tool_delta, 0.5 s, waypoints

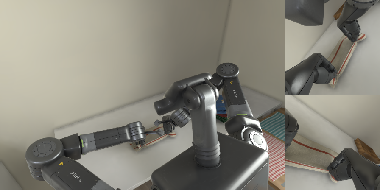R 103 641 665, -1 100 6, -24 -6 97, 0, tips 12 41 124, 21 45 124, 3 48 126, -13 47 122, -28 49 109. L -33 640 588, 1 100 6, -2 6 -100, 0, tips 15 -44 124, 21 -51 126, 4 -50 125, -12 -47 121, -28 -49 109. Base. Camera 675, -2 51 86, 100 5 0

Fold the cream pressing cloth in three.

R501504489501500500500t507534482i497483491m502489494l500500500 L498496489t505465480i498523489m501510495r500500500l500500500 B500500500
